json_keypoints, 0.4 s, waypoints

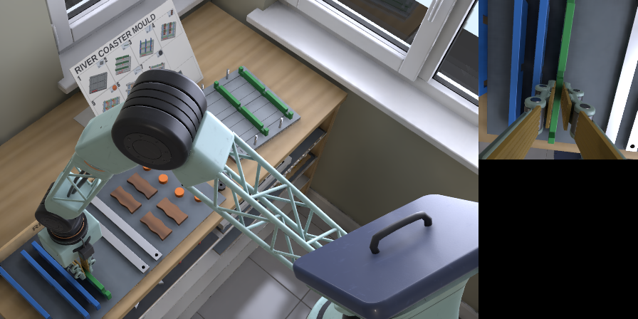R 673 302 849, 0 0 -100, -1 -100 0, 11. Camera 72 567 2289, 30 -47 -83, -76 -65 9
{"arm": {"points": [673.6, 301.5, 968.5, 673.5, 317.0, 848.5, 673.3, 286.2, 848.5]}}

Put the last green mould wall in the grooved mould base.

{"arm": {"points": [673.8, 292.7, 998.9, 673.9, 302.9, 879.0, 673.8, 282.8, 878.9]}}
